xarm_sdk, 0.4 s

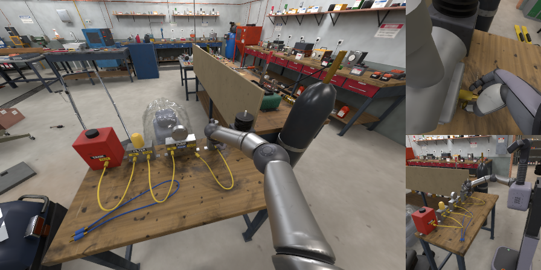R 673 -224 57, 53 18 -82, -31 -86 -40, 14, tips 12 21 104, 13 58 105, 6 37 61, -8 34 55. Base. Camera 135 -20 615, 75 -17 -64, -22 -98 0
arm.set_servo_cartesian([673.2, -223.9, 57.3, -154.3, -23.8, -30.9])
arm.set_gripper_position(151)
arm.move_thumb(12.1, 20.7, 104.4)
arm.move_index(12.9, 58.4, 105.3)
arm.move_middle(5.5, 36.8, 61.4)
arm.move_ring(-8.1, 34.0, 54.8)
base.move(0.0, 0.0, 0.0)

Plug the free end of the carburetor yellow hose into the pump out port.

arm.set_servo_cartesian([656.6, -219.2, 83.3, -157.7, -28.5, -20.3])
arm.set_gripper_position(153)
arm.move_thumb(12.1, 20.2, 105.1)
arm.move_index(12.8, 58.9, 104.9)
arm.move_middle(4.7, 36.9, 62.3)
arm.move_ring(-8.1, 34.2, 55.1)
